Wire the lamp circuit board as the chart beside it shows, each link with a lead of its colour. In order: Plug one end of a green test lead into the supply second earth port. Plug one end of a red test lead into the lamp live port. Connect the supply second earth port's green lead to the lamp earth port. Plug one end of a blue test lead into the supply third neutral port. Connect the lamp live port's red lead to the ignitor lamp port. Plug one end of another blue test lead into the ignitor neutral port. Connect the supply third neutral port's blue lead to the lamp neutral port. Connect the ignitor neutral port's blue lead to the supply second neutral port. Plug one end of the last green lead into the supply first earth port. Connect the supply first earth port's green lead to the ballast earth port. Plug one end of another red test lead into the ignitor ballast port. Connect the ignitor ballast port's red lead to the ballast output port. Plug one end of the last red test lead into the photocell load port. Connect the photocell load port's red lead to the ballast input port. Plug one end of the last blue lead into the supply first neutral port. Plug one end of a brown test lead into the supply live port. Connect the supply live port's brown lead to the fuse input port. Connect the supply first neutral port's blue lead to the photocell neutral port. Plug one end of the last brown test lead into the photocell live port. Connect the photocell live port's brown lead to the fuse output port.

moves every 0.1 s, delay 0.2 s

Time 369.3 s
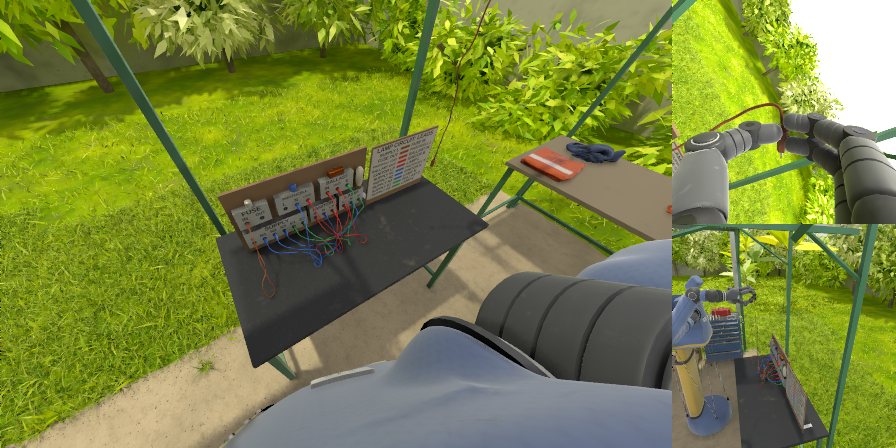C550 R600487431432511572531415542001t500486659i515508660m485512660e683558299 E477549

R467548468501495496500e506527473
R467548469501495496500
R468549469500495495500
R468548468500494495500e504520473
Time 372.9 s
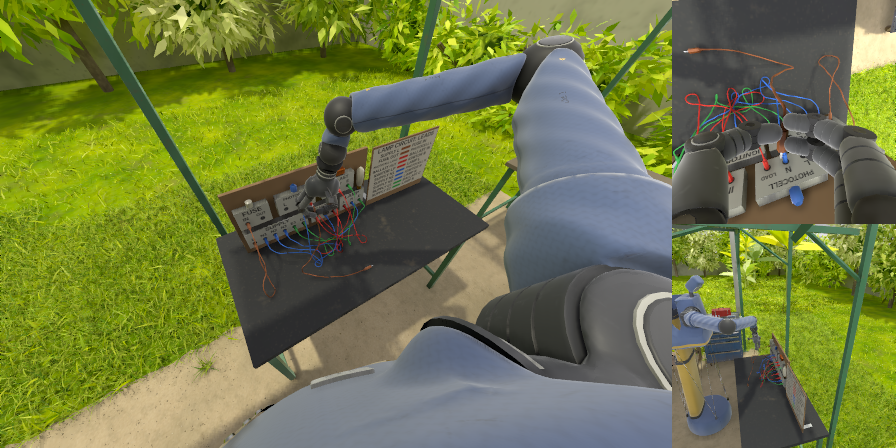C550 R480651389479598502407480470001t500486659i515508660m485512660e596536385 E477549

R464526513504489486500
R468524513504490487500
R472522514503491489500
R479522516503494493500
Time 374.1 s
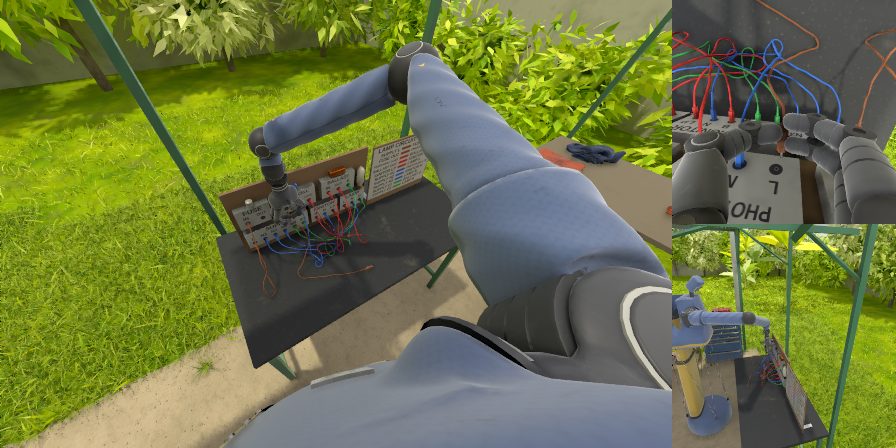C550 R456676407506600506415509449001t500486659i515508660m485512660e547542392 E477549

hold
hold
hold
hold
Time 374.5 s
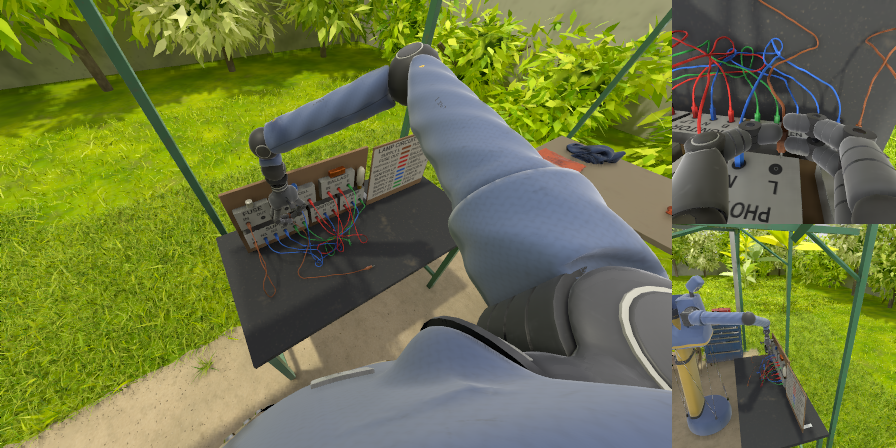C550 R456676407506600507415509449001t500486659i515508660m485512660e547542393 E477549

hold
hold
R502498499
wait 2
R500499498
hold
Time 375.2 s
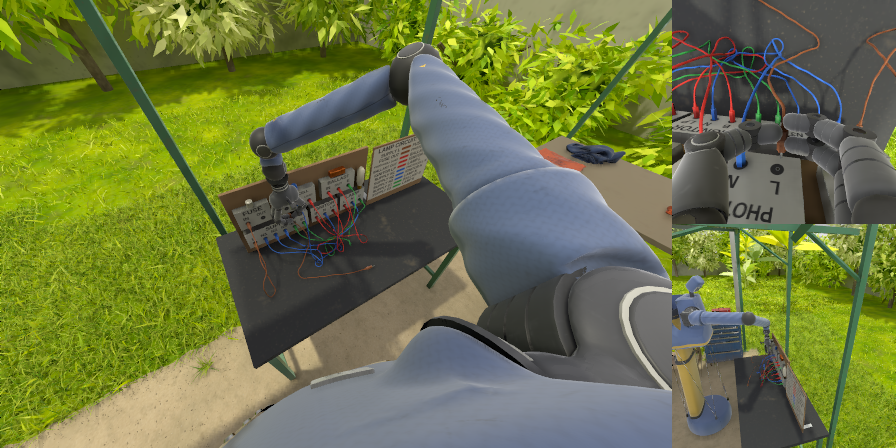C550 R457676407506600507415509449001t500486659i515508660m485512660e547542393 E477549

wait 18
R499499501500501500500
R499499503500503500500
R499499503
R499499501500502500500
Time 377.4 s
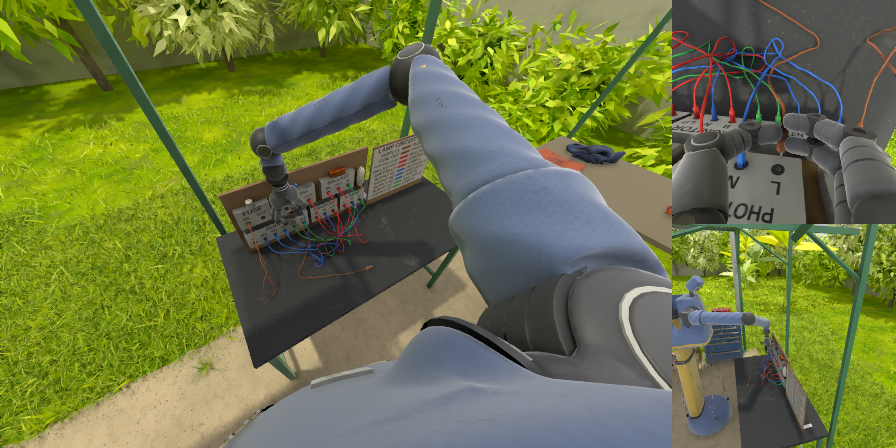C550 R457676408506600506414509450001t500486659i515508660m485512660e547542393 E477549

R499499500
hold
R499498499
hold
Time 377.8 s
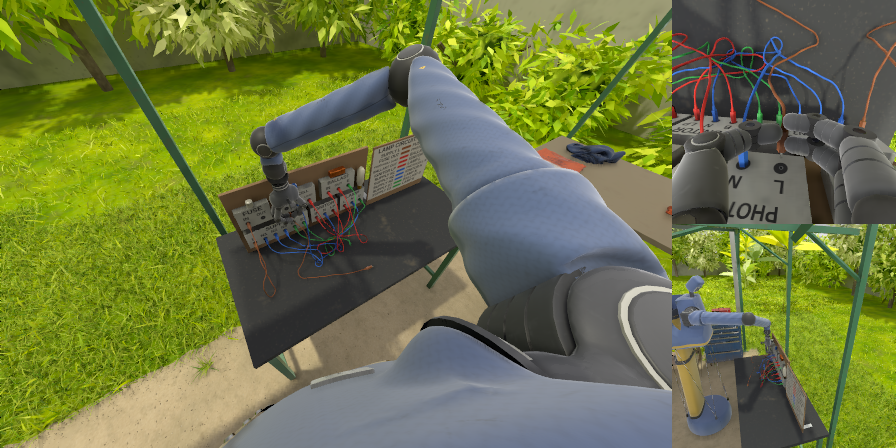C550 R457677408506600506413508452001t500486659i515508660m485512660e547543393 E477549

hold
hold
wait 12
R498499501
R496499503
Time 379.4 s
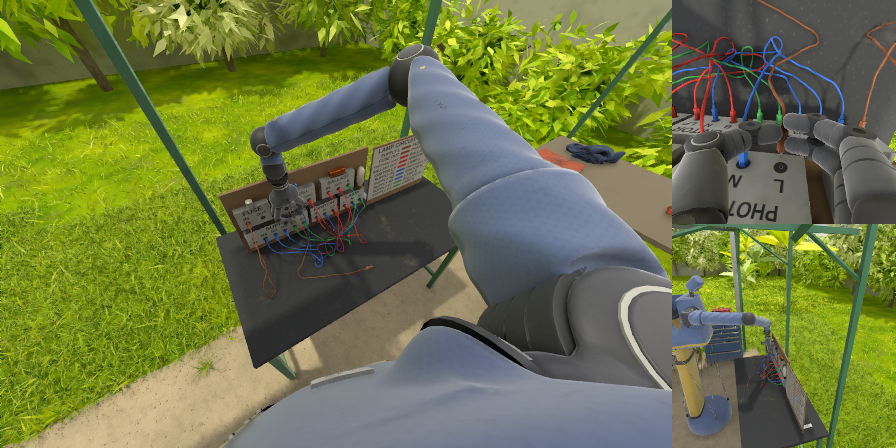C550 R457676409506600506413508452001t500486659i515508660m485512660e547543393 E477549

R495499504
R495499505
R496498505
R496498504501500500500
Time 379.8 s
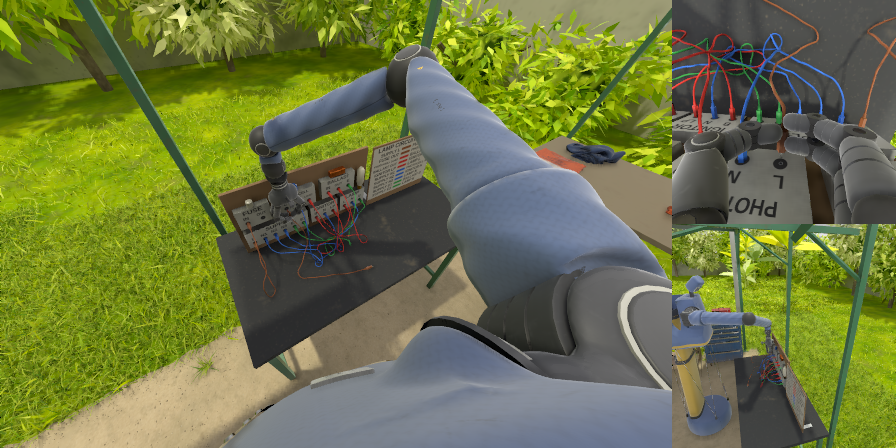C550 R455677411506600506413508452001t500486659i515508660m485512660e545543393 E477549

R496497503
R497497503
R498497502
R498497501
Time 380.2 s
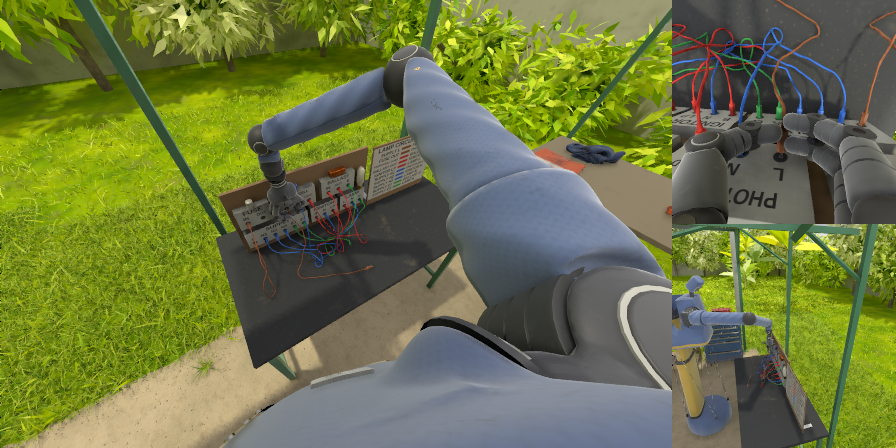C550 R454677413506600507413509452001t500486659i515508660m485512660e544543393 E477549

hold
hold
R497496503
R495496506
R494496508
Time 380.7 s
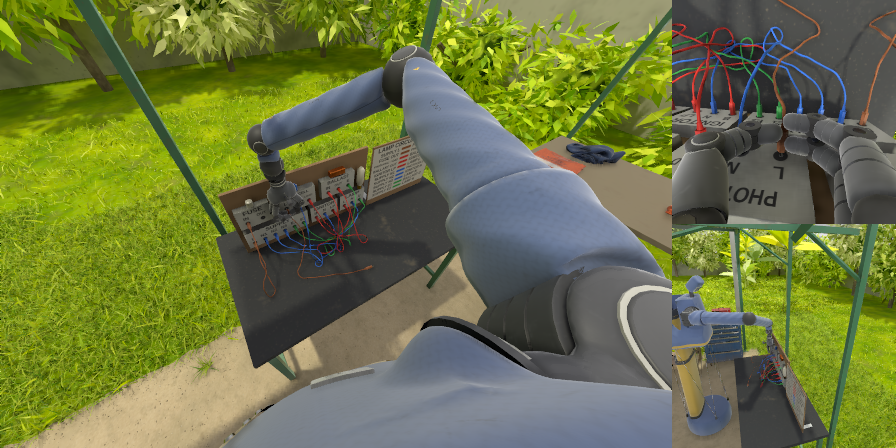C550 R454676413506600506413509452001t500486659i515508660m485512660e544543393 E477549

R494496508
hold
Rt500522484i500483489m500480488
R498497501
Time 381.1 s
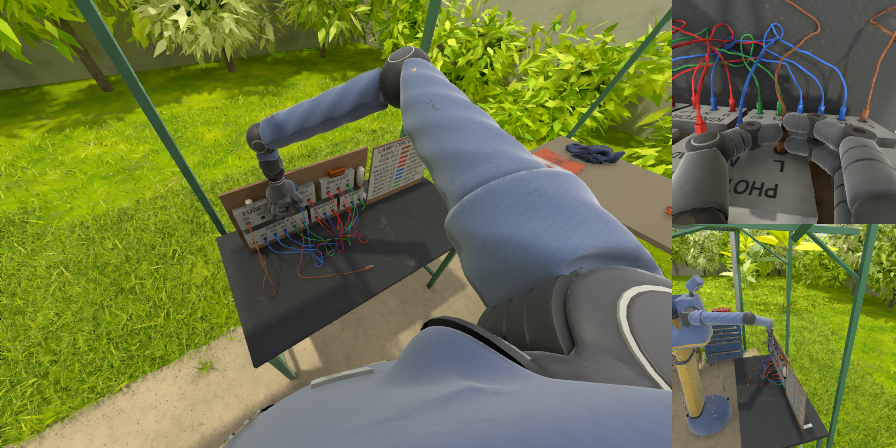C550 R452676416507600506413509452001t500486659i515508660m485512661e542544393 E477549

R499498499
hold
hold
R499498499t500522484i500484489
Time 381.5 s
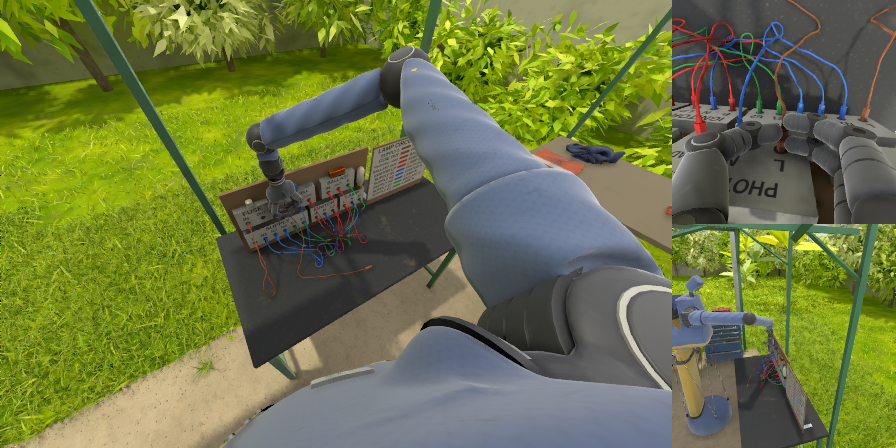C550 R453676415506600507413509452001t500486659i515508660m485512661e543544393 E477549

R500498498t500515490i500491493m500487492
Rt500501498i500504498m500500497
R500499498t500491499i500513500m500510499
Rt500489500i500515500m500511499
Rt500488501m500511501
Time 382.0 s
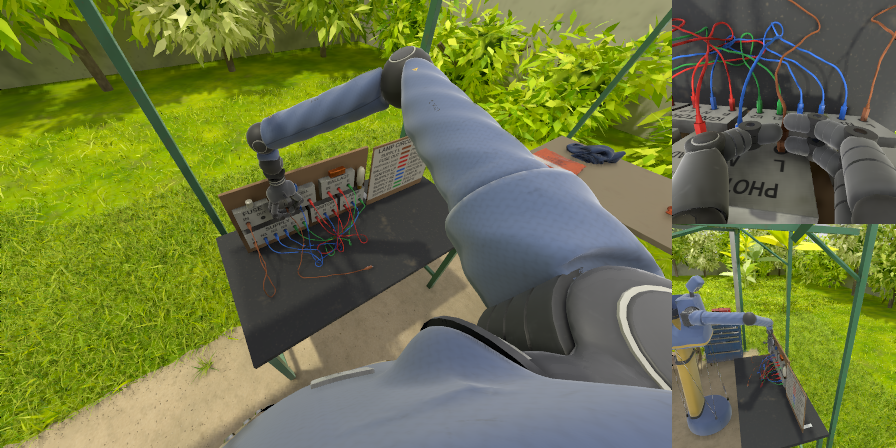C550 R453676415506600507413509452005t500485658i515512659m485514659e543543392 E477549

Rt500495501i500505501m500505501
Rt500499500
hold
Rm500499500
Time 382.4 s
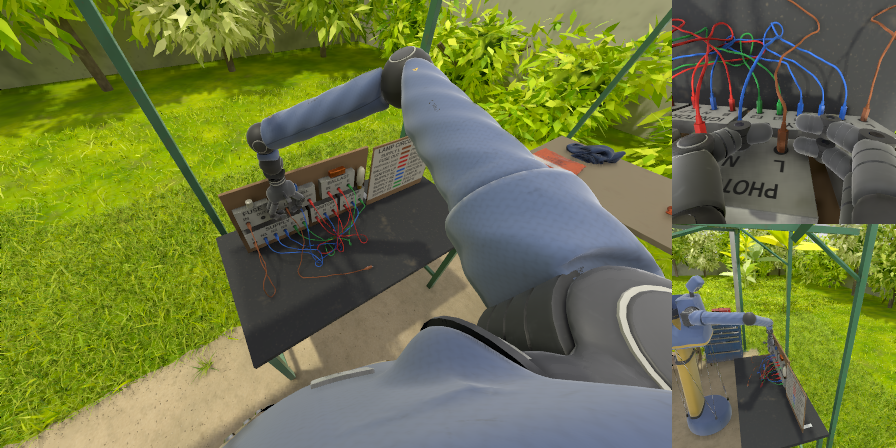C550 R453676415506600507413509452025t500475659i515523660m485523660e543544392 E477549

Rt500501500
hold
R500497498
R501491495e501496500
R504485491e503489499
R509480482e510486499
R515479474e519490500
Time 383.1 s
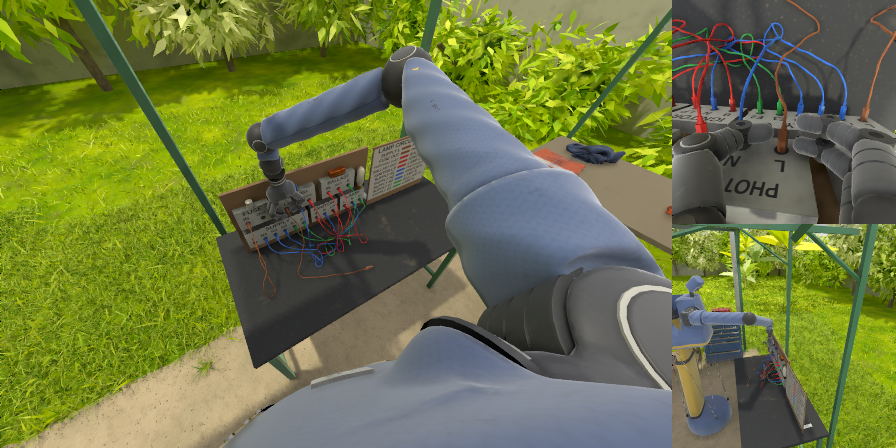C550 R454675414506600507413509452024t500476659i515523660m485522660e544541392 E477549

R523479469500504500500e525491500
R531485468499509500500
R542491471498518500500
R551493477498527501500e548495497
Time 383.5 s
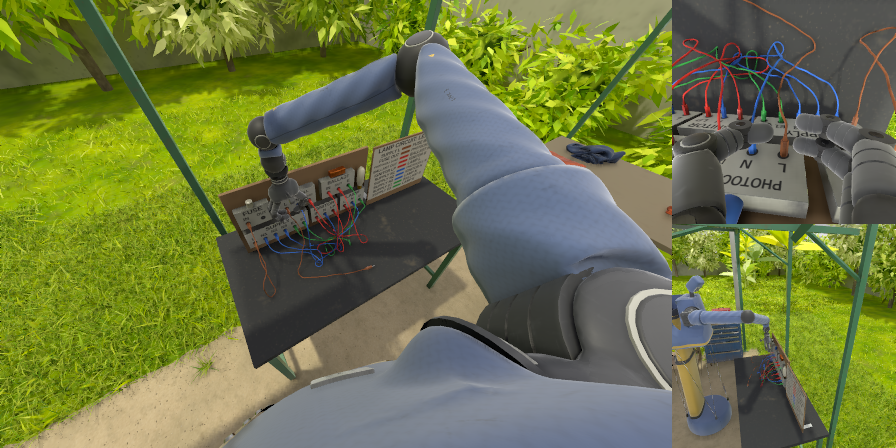C550 R461667404506600507411509455024t500476659i515523660m485522660e555536392 E477549

R556498481498532501500e549488494
R553499484498532501500e551494493
R547503486498529501500e549508493
R540504489499525501500e545511493
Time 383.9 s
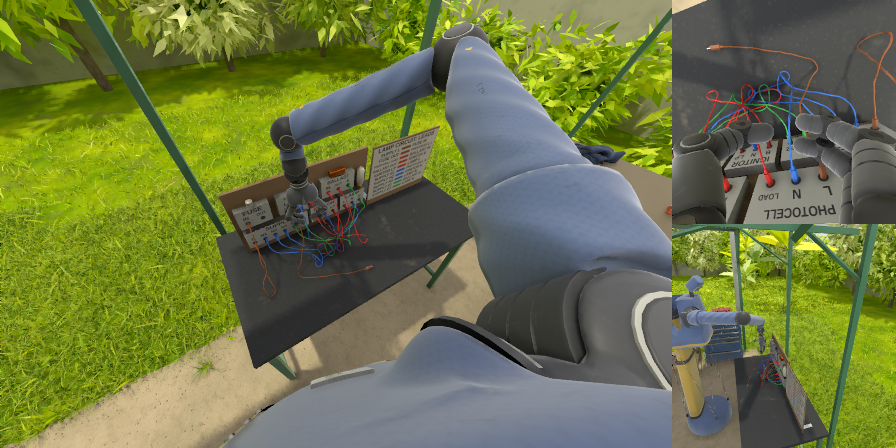C550 R481665395506600504401506491024t500476659i515523660m485522660e575533390 E477549

R533512490499521500500e535514494
R528518491500518500500e533524494
R529528491500518501500
R534536491500521501500
